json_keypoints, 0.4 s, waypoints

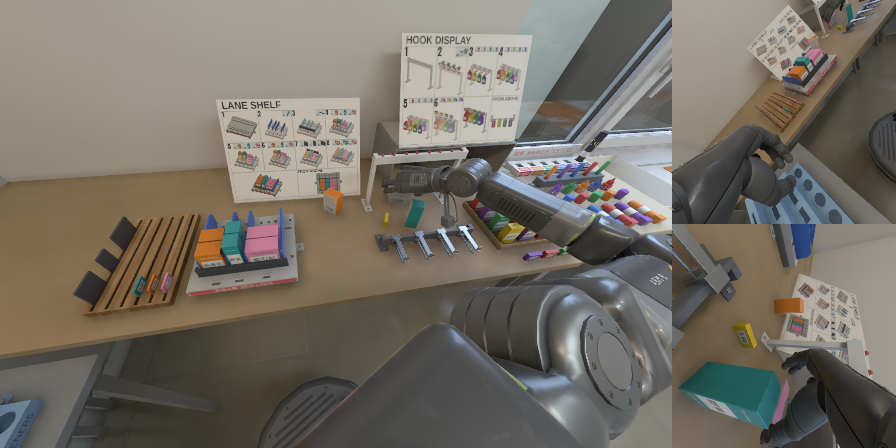R 400 -549 70, 48 -49 -73, 72 69 0, 87, tips 15 -5 124, 24 98 126, 6 98 126, -10 41 66, -22 39 59. L 303 399 208, 0 -1 -100, -70 71 0, 16, tips 14 -31 124, 24 -62 125, 6 -62 125, -10 -40 66, -22 -39 60. Base. Head -36 45. Camera 84 -48 508, 53 -42 -74, -58 -81 3
{"right": {"points": [343.0, -489.8, 157.5, 361.5, -586.2, 70.1, 438.7, -511.8, 70.1], "thumb": [14.7, -4.7, 124.5], "index": [23.8, 97.5, 125.6], "middle": [6.4, 97.6, 125.7], "ring": [-10.2, 40.6, 65.7], "little": [-21.7, 39.3, 59.3]}, "left": {"points": [303.6, 399.4, 327.8, 290.9, 411.5, 207.8, 316.1, 386.0, 207.9], "thumb": [14.5, -31.5, 123.8], "index": [23.9, -62.3, 125.0], "middle": [6.0, -62.2, 125.0], "ring": [-9.7, -40.0, 65.7], "little": [-21.5, -38.8, 59.6]}, "base": [0.0, 0.0, 0.000], "head": [-0.624, 0.781]}

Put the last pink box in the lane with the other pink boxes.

{"right": {"points": [359.0, -508.4, 130.0, 377.6, -604.9, 42.7, 454.7, -530.4, 42.7], "thumb": [14.7, -3.6, 124.5], "index": [23.8, 96.6, 125.5], "middle": [6.4, 96.7, 125.7], "ring": [-10.2, 40.5, 65.3], "little": [-21.4, 39.3, 59.0]}, "left": {"points": [303.7, 399.4, 327.8, 291.0, 411.6, 207.7, 316.3, 385.9, 207.8], "thumb": [14.5, -31.6, 123.8], "middle": [6.0, -62.1, 124.6], "ring": [-9.7, -40.0, 65.0], "little": [-21.4, -38.8, 59.7]}, "base": [0.1, 0.1, 0.000]}
